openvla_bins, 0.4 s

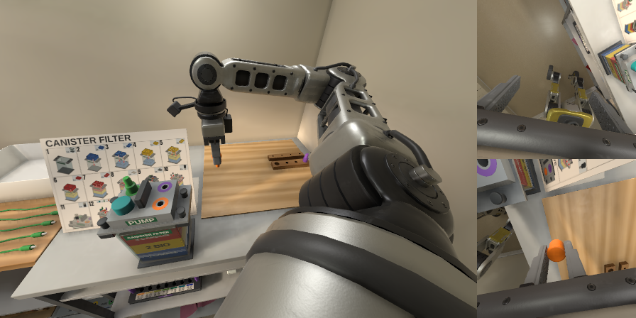R -61 -8 439, 1 78 62, -17 -61 77, 25. L -365 95 21, 0 79 62, 59 -50 64, 110. Base. Head -54 38. Camera 506, 0 -79 -61

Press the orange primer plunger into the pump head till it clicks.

74 156 71 128 128 128 34 128 128 128 128 128 128 255 128 128 128 128 128
